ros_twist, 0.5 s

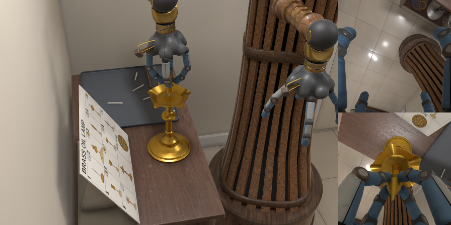R 433 -439 316, 2 5 -100, -100 -7 -3, 24, tips 0 -22 177, 21 0 177, 0 22 176, -22 0 177. L 533 -13 289, 0 0 -100, 0 -100 0, 195, tips 0 110 179, 110 0 179, 0 -110 179, -110 0 179. Base. Camera 1589 -261 1134, -76 -12 -63, -15 99 0

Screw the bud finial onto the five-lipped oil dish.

right_twist: {linear: {x: 0.000, y: -0.001, z: -0.038}, angular: {x: 0.04, y: -0.02, z: 0.00}}
right_gripper: {position: 0.009}
right_thumb: {thumb_x: 0.000, thumb_y: 0.000, thumb_z: 0.000}
right_index: {index_x: 0.000, index_y: 0.000, index_z: 0.000}
right_middle: {middle_x: 0.000, middle_y: 0.000, middle_z: 0.000}
right_ring: {ring_x: 0.000, ring_y: 0.000, ring_z: 0.000}
left_twist: {linear: {x: 0.000, y: 0.000, z: 0.000}, angular: {x: 0.00, y: 0.00, z: 0.00}}
left_gripper: {position: 0.195}
left_thumb: {thumb_x: 0.000, thumb_y: 0.000, thumb_z: 0.000}
left_index: {index_x: 0.000, index_y: 0.000, index_z: 0.000}
left_middle: {middle_x: 0.000, middle_y: 0.000, middle_z: 0.000}
left_ring: {ring_x: 0.000, ring_y: 0.000, ring_z: 0.000}
cmd_vel: {linear: {x: 0.000, y: 0.000}, angular: {z: 0.000}}
